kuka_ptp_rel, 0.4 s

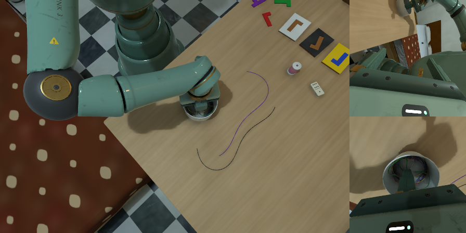R joints 55 76 -80 111 89 -76 127, 364 -397 31, 0 0 -100, 92 40 0, 0. L joints 62 43 -72 105 143 -70 4, 372 34 191, -37 -82 -43, -61 -14 78, 110. Torso joints 319. Camera 387 -608 666, -13 23 -96, 97 23 -8

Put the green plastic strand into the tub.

R: PTP_REL {A1 -0.01, A2 -0.09, A3 -0.01, A4 -0.06, A5 -0.02, A6 -0.05, A7 0.17}
R: GRIP(18.0)
